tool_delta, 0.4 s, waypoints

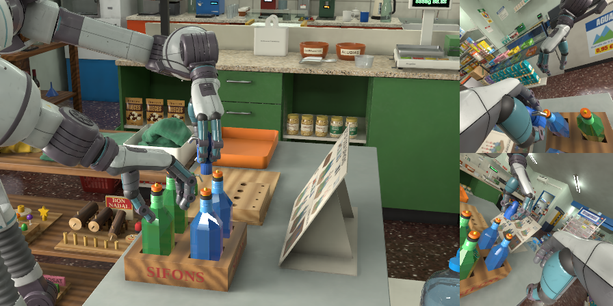R -128 488 1119, 29 95 12, 87 -32 37, 49, tips 22 23 153, 30 93 154, 6 93 154. L -56 443 1338, 0 100 0, -32 0 95, 30, tips 22 -32 153, 34 -82 154, 8 -83 154. Camera 743, 0 32 95, 100 -1 0

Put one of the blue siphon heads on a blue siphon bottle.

R500500500500500500501t500500500i500500500m500500500 L512450535501499499485t503467489i498517495m500515494
